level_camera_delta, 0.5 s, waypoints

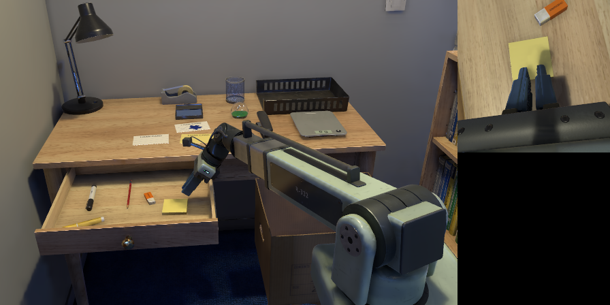R -139 759 1221, -59 81 -2, -4 0 100, 12. Camera 1479, -1 46 89, 100 1 0

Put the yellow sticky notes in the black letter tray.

R469501494499500505567
